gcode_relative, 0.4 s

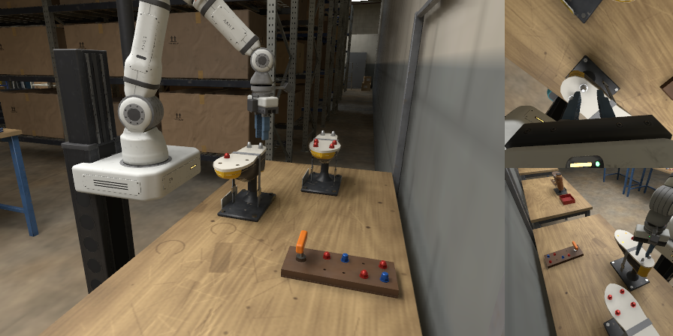R 432 90 227, 0 0 -100, 73 -68 0, 29. Camera 717 -894 442, -29 91 -30, 95 31 0

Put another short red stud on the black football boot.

G91 G1 X57.6 Y-71.8 Z0.7 A-0.3 B-0.2 C16.2 S29.0
